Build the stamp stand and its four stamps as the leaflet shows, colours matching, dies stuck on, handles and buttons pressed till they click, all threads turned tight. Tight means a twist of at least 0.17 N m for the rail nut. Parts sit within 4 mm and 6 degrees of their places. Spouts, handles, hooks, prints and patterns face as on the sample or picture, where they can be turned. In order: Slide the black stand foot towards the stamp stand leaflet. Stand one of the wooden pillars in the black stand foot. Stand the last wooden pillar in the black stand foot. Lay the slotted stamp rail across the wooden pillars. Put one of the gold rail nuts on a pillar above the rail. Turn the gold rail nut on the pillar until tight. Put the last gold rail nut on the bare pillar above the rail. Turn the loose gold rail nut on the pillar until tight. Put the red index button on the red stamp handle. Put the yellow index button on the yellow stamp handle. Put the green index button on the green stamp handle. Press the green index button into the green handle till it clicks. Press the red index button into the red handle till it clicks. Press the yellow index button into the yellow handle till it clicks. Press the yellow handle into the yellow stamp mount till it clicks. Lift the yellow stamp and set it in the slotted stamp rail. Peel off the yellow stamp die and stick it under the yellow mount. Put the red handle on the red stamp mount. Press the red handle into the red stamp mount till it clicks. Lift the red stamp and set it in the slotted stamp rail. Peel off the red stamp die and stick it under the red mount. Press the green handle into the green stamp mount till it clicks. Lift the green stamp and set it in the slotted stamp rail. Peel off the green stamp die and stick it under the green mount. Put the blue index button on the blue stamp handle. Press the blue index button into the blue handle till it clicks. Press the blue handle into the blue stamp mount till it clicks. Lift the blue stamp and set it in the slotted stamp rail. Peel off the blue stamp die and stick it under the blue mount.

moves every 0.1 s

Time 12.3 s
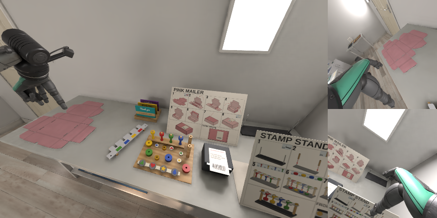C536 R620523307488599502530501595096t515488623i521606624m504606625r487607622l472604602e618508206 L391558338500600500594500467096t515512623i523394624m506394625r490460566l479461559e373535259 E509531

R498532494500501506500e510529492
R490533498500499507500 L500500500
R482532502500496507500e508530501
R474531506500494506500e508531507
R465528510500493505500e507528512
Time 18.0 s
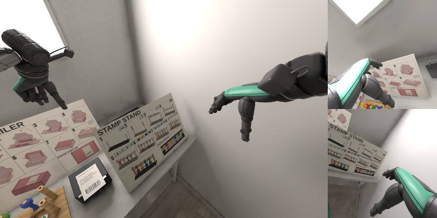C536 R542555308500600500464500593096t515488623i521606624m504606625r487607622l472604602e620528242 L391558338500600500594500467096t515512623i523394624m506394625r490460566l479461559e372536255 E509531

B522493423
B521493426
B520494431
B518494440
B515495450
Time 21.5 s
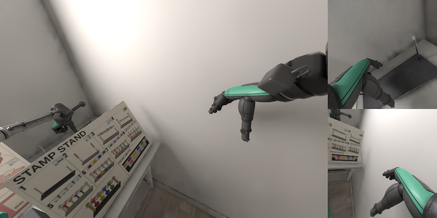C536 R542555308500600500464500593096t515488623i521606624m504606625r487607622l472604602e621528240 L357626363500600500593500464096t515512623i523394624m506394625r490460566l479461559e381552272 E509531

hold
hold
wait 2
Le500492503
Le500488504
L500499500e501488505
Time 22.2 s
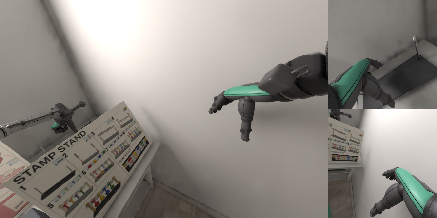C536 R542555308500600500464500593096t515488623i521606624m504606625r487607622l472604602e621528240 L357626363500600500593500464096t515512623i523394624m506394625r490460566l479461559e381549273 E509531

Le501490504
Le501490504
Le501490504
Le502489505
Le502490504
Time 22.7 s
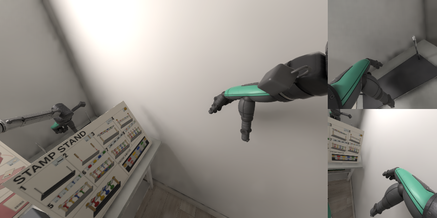C536 R542555308500600500464500593096t515488623i521606624m504606625r487607622l472604602e621528240 L357626363500600500593500464096t515512623i523394624m506394625r490460566l479461559e382544275 E509531

L500498500e502491504
Le502493504
hold
L500500500
hold
hold
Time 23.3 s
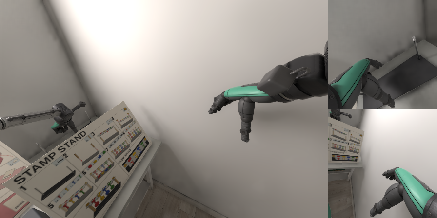C536 R542555308500600500464500593096t515488623i521606624m504606625r487607622l472604602e621528240 L358626364500600500593500464096t515512623i523394624m506394625r490460566l479461559e383541277 E509531

L500505500
L501511500
L501515500
L501516501
L501515500
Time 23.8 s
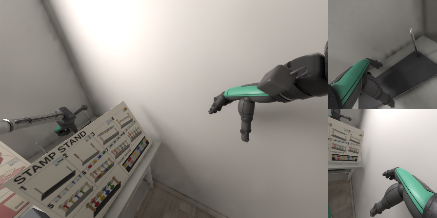C536 R542555308500600500464500593096t515488623i521606624m504606625r487607622l472604602e621528240 L358633364500600500593500464096t515512623i523394624m506394625r490460566l479461559e385543279 E509531

L501512500
L500510500
L500510500
L500509500
L500507500
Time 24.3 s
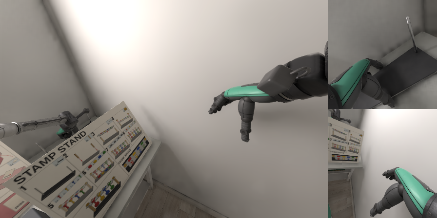C536 R542555308500600500464500593096t515488623i521606624m504606625r487607622l472604602e621528240 L358638364500600500593500464096t515512623i523394624m506394625r490460566l479461559e387546281 E509531

L500504500
hold
hold
Lt500495501i500508501m500505500
hold
Lt500496501i501507500m500506500
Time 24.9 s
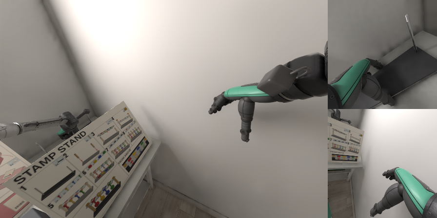C536 R542555308500600500464500593096t515488623i521606624m504606625r487607622l472604602e621528240 L358639364500600500593500464095t515509624i523401625m506396625r490460566l479461559e387547281 E509531

Li501505500m500506501
Li500505500m500506500
Li500506500m500506500
Li500501500m500505500
Lm500506500
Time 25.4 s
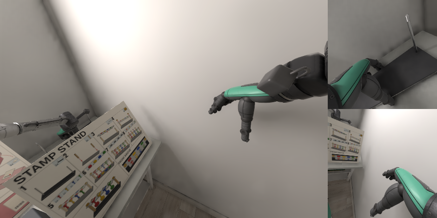C536 R542555308500600500464500593096t515488623i521606624m504606625r487607622l472604602e621528240 L358639364500600500593500464090t515509624i524406625m506402625r490460566l479461559e387547281 E509531

Lm500506501
Lm500506501
Lt500488503i499507501r500500499
Lt501465503i499518501m500516499r500500497l500500498
Lt502443496i498528499m500526496
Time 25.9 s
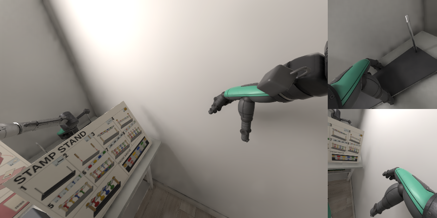C536 R542555308500600500464500593096t515488623i521606624m504606625r487607622l472604602e621528240 L358638364500600500593500464085t515506625i524406625m506406625r490460564l479461558e387547281 E509531

Lt503437492i498532497m500530494r500500497l501500497
Lr500500497
Lr500500497l501500498
Lr500500497l500500498
Lr500500497l500500498
hold
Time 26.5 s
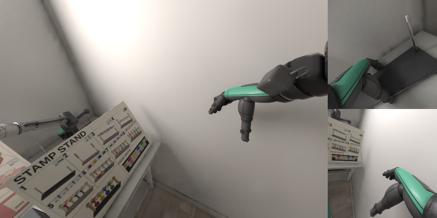C536 R542555308500600500464500593096t515488623i521606624m504606625r487607622l472604602e621528240 L358638364500600500593500464084t515505625i524407625m506406625r490460559l479460554e387546281 E509531

L499499500r500499497l500499498
L499495500
L499490500
L499483500r499499499l500499499
L500477500
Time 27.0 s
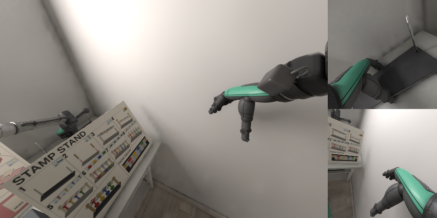C536 R542555308500600500464500593096t515488623i521606624m504606625r487607622l472604602e621528239 L359637362500600499593499464082t515505625i524407625m507407625r490459557l478459552e387546279 E509532

L500472500
L504478498t504451485i498529496m499526493r500498499l500499499
L504486499t504473479i497533489m499531490
L500494500t503482485m499525494
Lt497520509i500495502m502489507r500503510l501503509
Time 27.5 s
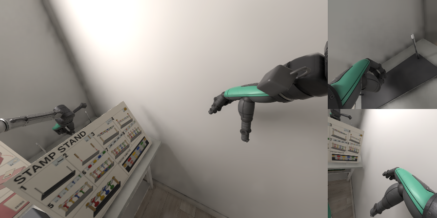C536 R542555308500600500464500593096t515488623i521606624m504606625r487607622l472604602e620528240 L358628364500600500593500464000t517443613i525446622m505454616r490457556l478458551e383543277 E509531

Lt499522511i499494503m502485509
Lt498520510i499498503m501490508
L501499500t498510505i500501501m500499503
L501499500t499499501i500504500m500504500
Lt500496500i500505500m500505500
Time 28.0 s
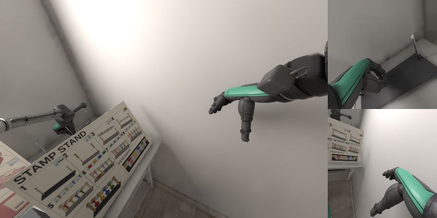C536 R542555308500600500464500593096t515488623i521606624m504606625r487607622l472604602e621528240 L358628364500600500593500464004t515461624i524442625m506442625r490460566l479461560e383543277 E509531

Lt500495500
Lt500507500i500496500m500496500
Lt500514500i500489500m500488500
Lt500518500i500484500m500484500
Lt500518500i500482500m500483500
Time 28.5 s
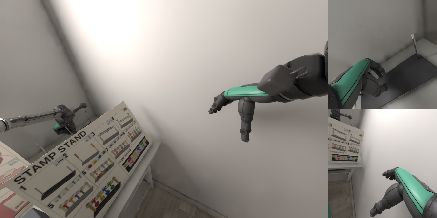C536 R542555308500600500464500593096t515488623i521606624m504606625r487607622l472604602e621528240 L358628364500600500593500464028t515474624i524432625m506431625r490460566l479461560e383543277 E509531

Lt500518500i500482500m500483500
Lt500518500i500483500m500482500
Lt500518500i500483500m500483500
Lt500518500i500483500m500483500
Lt500518499i500483499m500483500
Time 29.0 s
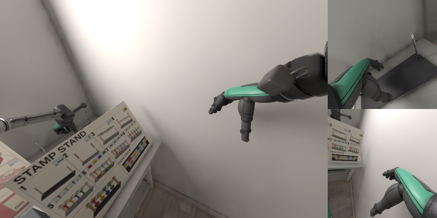C536 R542555308500600500464500593096t515488623i521606624m504606625r487607622l472604602e621528240 L358628364500600500593500464086t515503625i524402626m506403625r490460566l479461560e383543277 E509531

Lm500488500
hold
hold
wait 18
L500501499
L501506498
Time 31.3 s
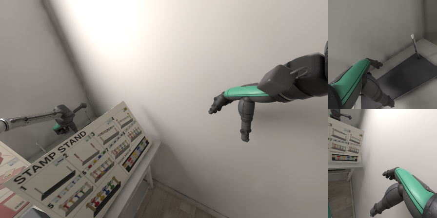C536 R542555308500600500464500593096t515488623i521606624m504606625r487607622l472604602e621528240 L358629363500600500593500464096t515512623i524394624m506394625r490460566l479461560e383543277 E509531

L502511498
L502513499
L502514499
L501513499500499500500
L500512500
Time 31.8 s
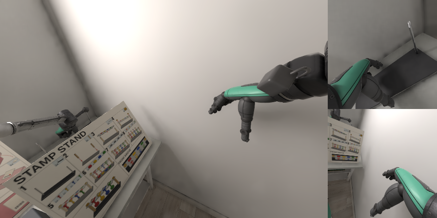C536 R542555308500600500464500593096t515488623i521606624m504606625r487607622l472604602e621528240 L359636363500600500594500465096t515512623i524394624m506394625r490460566l479461560e385545279 E509531

L500510500
L500508500
L500505500
hold
hold
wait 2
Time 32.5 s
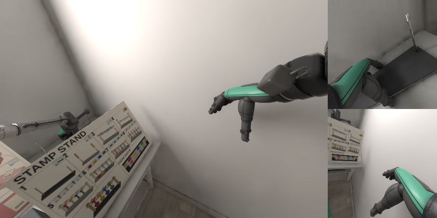C536 R542555308500600500464500593096t515488623i521606624m504606625r487607622l472604602e621528240 L359639363500600500594500465096t515512623i524394624m506394625r490460566l479461560e386547280 E509531

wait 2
Lm500499500
Lt500491502i499506501m500503500
Lt500490502i499508501m500509500
L500499500i500507500m500511500
Lt500499500i500505500m500506500
Lt500498500i500501500m500499500
Lt500486502i500506501m500503500r500499499l500500498
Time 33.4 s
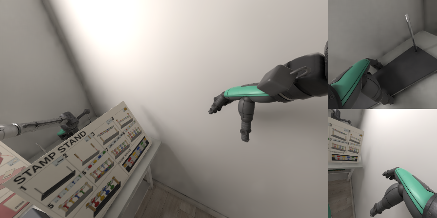C536 R542555308500600500464500593096t515488623i521606624m504606625r487607622l472604602e621528240 L359638363500600500594500465088t515506624i524403625m506402625r490460566l479461560e386547280 E509531

Lt501473502i499511502m500509501r500500497
Lt501467501i499515502m500514500l501500497
Lr500500497
Lt502468499i499517501m500514499r500500497l501499497
Lr500500497
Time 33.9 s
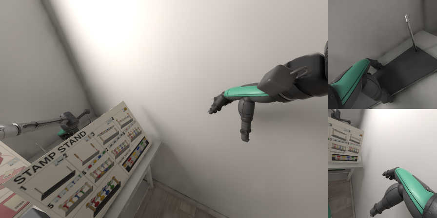C536 R542555308500600500464500593096t515488623i521606624m504606625r487607622l472604602e621528240 L359638363500600500594500465084t515503625i523404626m506404625r490460562l479461556e386547280 E509531

Lt502468500i499516501r500500497l500500498
Lr500499497l500500498
hold
L501500498500502500500m500512500r500499498l500499498
L504500497500503500500
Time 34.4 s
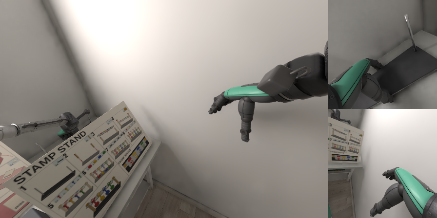C536 R542555308500600500464500593096t515488623i521606624m504606625r487607622l472604602e621528240 L359638363500600500593500463084t516503625i523404625m506403625r490459558l479460552e386547280 E509531

L506500496500503500500
L508500496500504500500t499470499i499518501m500515499r500499499l500499499
L509500495500504500500
L511500494500504500500t496474499i499522502m500518499
L512500494500505500500t494476499i499525502m500520499r499499499
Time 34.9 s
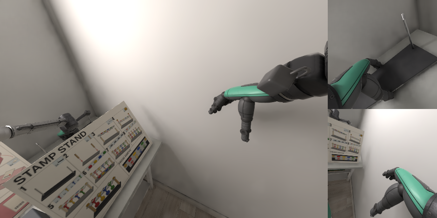C536 R542555308500600500464500593096t515488623i521606624m504606625r487607622l472604602e621528239 L361638361500600500591500459084t520497625i523398624m506399625r490458556l478458551e384546277 E509531

L514499494500506500500
L515499493500506500500t492477499i500525502
L515500494500506500500t497474499i500522503m500519500
L515500494500505501500
L515499495500505501500t496476499i500521503m501518500
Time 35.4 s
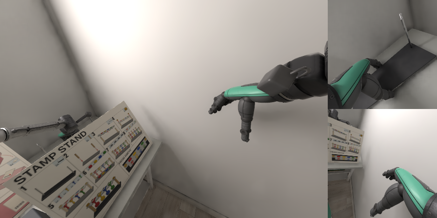C536 R542555308500600500464500593096t515488623i521606624m504606625r487607622l472604602e621528240 L364638359500600500588500453084t521495626i523395624m505397625r490457556l478458551e382545274 E509531

L512500496
Lt495476499i500524503m501521500
hold
hold
hold
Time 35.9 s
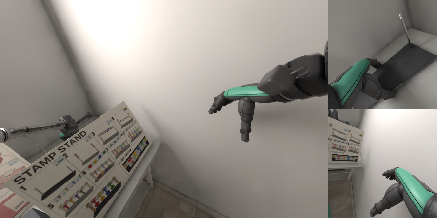C536 R542555308500600500464500593096t515488623i521606624m504606625r487607622l472604602e621528240 L365638358500600500588500452084t521496626i522396624m505398625r490458556l478458551e382545274 E509531

hold
hold
Lt496474498i500522503m501519500
L506500499
L507500499
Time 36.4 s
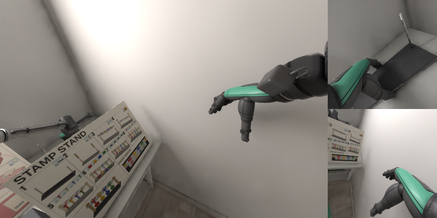C536 R542555308500600500464500593096t515488623i521606624m504606625r487607622l472604602e621528240 L366638358500600500588500452084t521496625i522397624m505398625r490457556l478458551e381545274 E509531

L509500498
L510500497
L511500497
hold
hold
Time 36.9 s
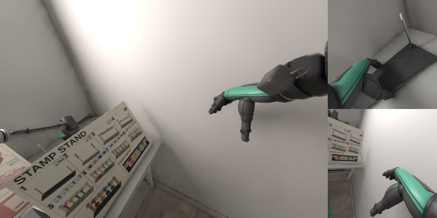C536 R542555308500600500464500593096t515488623i521606624m504606625r487607622l472604602e621528240 L367638358500600500588500452084t520496625i523396624m506398625r490457556l478458551e381544273 E509531

Lt498475499m500520500
hold
hold
hold
L502499500500496500500t500473499i500521503m500519500
